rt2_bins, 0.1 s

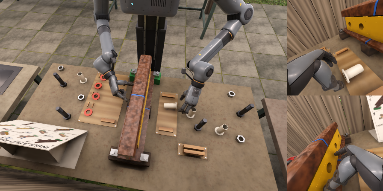R 435 -49 113, 0 87 -50, 99 -6 -11, 67, tips 17 -10 123, 29 103 125, 6 44 75, -13 40 67. L 437 241 67, 1 -26 -97, -100 0 -1, 59, tips 16 -9 124, 27 -84 125, 6 -84 124, -13 -40 67. Base. Camera 840 87 795, -51 -8 -86, -15 99 0

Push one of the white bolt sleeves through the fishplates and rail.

0 128 128 128 128 128 128 77 128 128 128 128 128 128 128 128 128 128 128 128 128 123 126 128 128 130 119 128 126 128 128 130 128 128 130 128 128 128 128 128 128 128
